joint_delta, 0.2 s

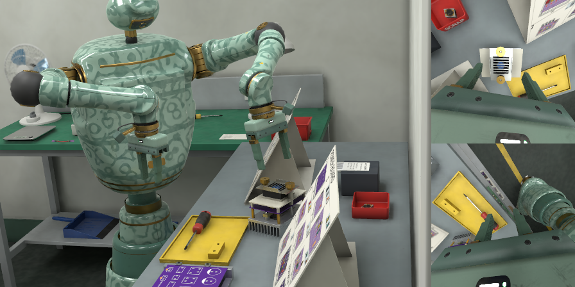R joints 112 36 -110 115 -110 90 -60, 421 -141 174, -1 -1 -100, -95 -32 1, 42. L joints 117 20 -122 79 125 -80 84, 591 148 193, 18 8 -98, 14 -99 -6, 86. Torso joints 334. Base. Camera 1974 -815 754, -83 47 -29, 51 85 -8

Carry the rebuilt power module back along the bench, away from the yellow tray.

R500500500499500500499500 L487500475504478541607500
